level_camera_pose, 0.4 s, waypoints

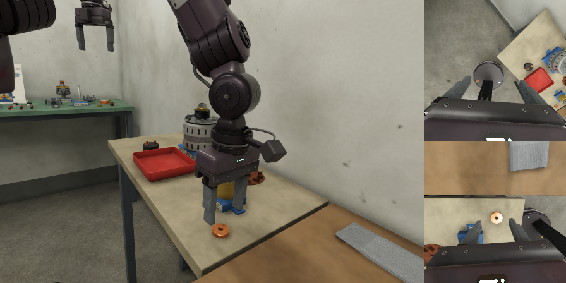R 37 239 344, 0 100 0, -76 0 -65, 62. L -422 -61 845, 0 100 0, 97 0 -25, 110. Base. Camera 291, 2 30 95, 100 -6 0
R509560336500600500424500435062 L394485461500600500597500475110 B500500500

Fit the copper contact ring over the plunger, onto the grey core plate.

R509561336500600500423500436062
